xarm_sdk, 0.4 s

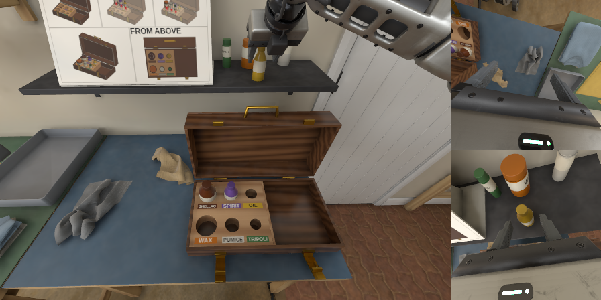R 614 -97 410, 67 5 -74, 8 -100 0, 56. L 292 385 382, 0 0 -100, -3 100 0, 110. Base. Head 0 45. Camera 121 0 559, 71 0 -71, 0 -100 0
right.set_servo_cartesian([613.5, -97.5, 410.2, 179.9, -41.9, 4.8])
right.set_gripper_position(436)
left.set_servo_cartesian([291.5, 385.5, 382.0, -179.8, 0.0, -178.5])
left.set_gripper_position(850)
base.move(0.0, 0.0, 0.0)
head.move(0.0, 45.1)

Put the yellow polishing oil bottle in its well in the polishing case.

right.set_servo_cartesian([635.1, -95.8, 397.1, 179.9, -42.1, 4.9])
left.set_servo_cartesian([291.4, 385.4, 382.0, -179.8, 0.0, -178.5])
base.move(-0.1, 0.0, 0.0)
head.move(0.1, 45.0)
